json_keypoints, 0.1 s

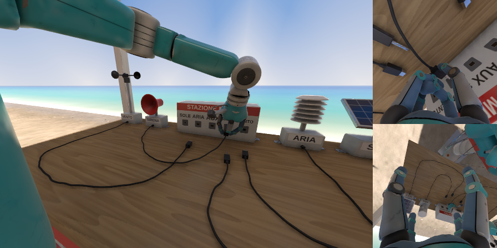R 387 -161 490, 0 0 -100, 0 100 0, 126, tips 0 -73 123, 72 0 123, 0 72 123, -72 0 123. L 562 251 61, 28 26 -92, -40 90 14, 12, tips 0 17 128, -11 0 99, 0 -8 122, 17 0 78. Base. Head 44 17. Camera 144 64 227, 69 66 -30, 69 -72 0
{"right": {"points": [387.7, -161.3, 609.7, 387.3, -234.3, 489.6, 387.4, -88.2, 489.7], "thumb": [0.0, -72.6, 123.2], "index": [72.4, 0.0, 123.3], "middle": [0.0, 72.4, 123.3], "ring": [-72.4, 0.0, 123.3]}, "left": {"points": [528.1, 219.1, 171.9, 555.4, 265.1, 63.3, 568.2, 236.3, 59.0], "thumb": [0.0, 16.8, 127.5], "index": [-11.4, 0.0, 99.0], "middle": [0.0, -8.3, 122.1], "ring": [17.1, 0.0, 77.6]}, "base": [0.0, 0.0, 0.000], "head": [0.762, 0.302]}

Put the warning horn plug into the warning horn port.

{"right": {"points": [387.6, -161.2, 609.7, 387.2, -234.2, 489.7, 387.3, -88.1, 489.7]}, "left": {"points": [529.7, 220.8, 172.9, 559.1, 261.0, 63.3, 567.1, 242.9, 60.6], "thumb": [0.0, 0.7, 119.2], "index": [-16.0, 0.0, 92.8], "middle": [0.0, 8.1, 112.1], "ring": [17.2, 0.0, 79.7]}, "base": [0.1, 0.0, 0.001], "head": [0.759, 0.303]}
